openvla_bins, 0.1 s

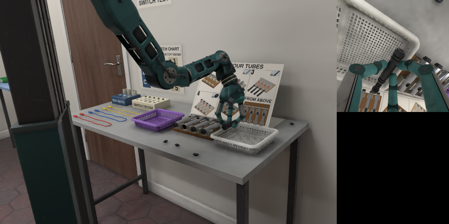R 238 42 1098, -1 92 38, -72 -27 64, 24, tips 0 -23 152, 16 9 151, -17 10 151. Base. Camera 458, -8 -95 -29

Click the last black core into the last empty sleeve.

128 128 128 128 128 128 15 128 128 128 128 128 128 128 128 128 128 128 128
